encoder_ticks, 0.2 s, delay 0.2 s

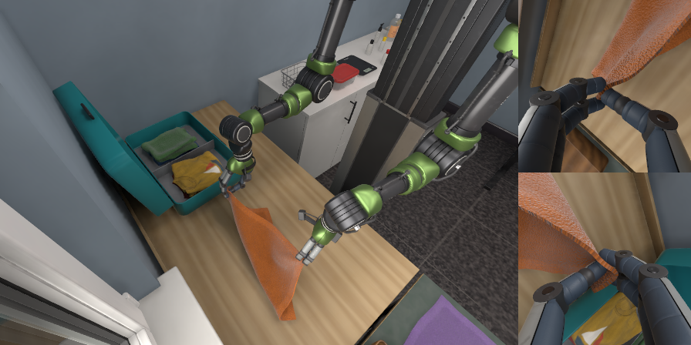R joints -4 3 91 13 -99 20, 547 -162 196, 54 3 -84, 81 -31 50, 0, tips 0 -5 144, 12 2 147, -12 2 146. L joints -6 -4 99 14 -100 25, 496 159 195, 52 0 -85, -80 -35 -48, 0, tips 0 4 142, 12 -7 144, -12 -5 145. Torso joints 844. Base. Camera 805 310 942, -41 -49 -77, -79 61 3
1998,2085,3082,2200,920,2274,0,0,-5,144,12,2,147,-12,2,146,1981,2004,3172,2209,910,2327,0,0,4,142,12,-7,144,-12,-5,145,844,0,0,2048

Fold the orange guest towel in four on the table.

1992,2014,3247,2209,920,2328,0,0,26,123,12,-25,129,-12,-24,130,1987,1966,3296,2206,922,2330,0,0,-21,125,12,12,134,-12,15,134,844,0,0,2048
